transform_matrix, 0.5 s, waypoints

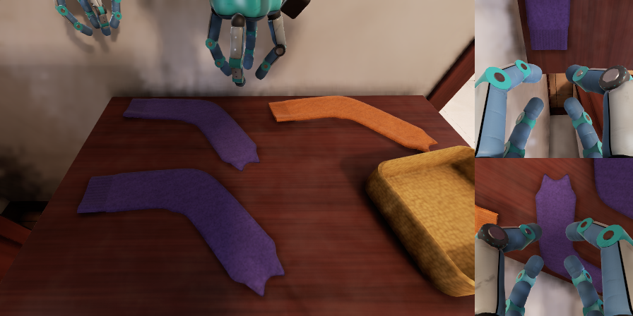R 458 -11 961, 0 -1 -100, 25 97 -1, 34, tips 0 -24 123, 24 0 123, 0 24 123, -24 0 123. L 610 263 969, 0 -1 -100, -74 -68 1, 34, tips 0 24 123, 24 0 123, 0 -24 123, -24 0 123. Base. Head 0 51. Camera 152 0 1127, 63 0 -78, 0 -100 0
right matrix: -0.969 0.246 0.001 0.458 0.246 0.969 -0.011 -0.011 -0.003 -0.011 -1.000 0.961; gripper: 0.034; thumb: 0.000 -0.024 0.123; index: 0.024 0.000 0.123; middle: 0.000 0.024 0.123; ring: -0.024 0.000 0.123
left matrix: 0.675 -0.737 0.002 0.610 -0.737 -0.675 -0.012 0.263 0.010 0.007 -1.000 0.969; gripper: 0.034; thumb: 0.000 0.024 0.123; index: 0.024 0.000 0.123; middle: 0.000 -0.024 0.123; ring: -0.024 0.000 0.123
base: 0.000 0.000 0.000
head: -0.001 0.890

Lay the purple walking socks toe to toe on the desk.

right matrix: -0.969 0.246 0.001 0.457 0.246 0.969 -0.011 -0.010 -0.004 -0.011 -1.000 0.835; thumb: 0.000 -0.023 0.123; middle: 0.000 0.024 0.124; ring: -0.024 0.000 0.124
left matrix: 0.676 -0.737 0.001 0.610 -0.737 -0.676 -0.011 0.264 0.009 0.007 -1.000 0.843; gripper: 0.035; thumb: 0.000 0.024 0.124
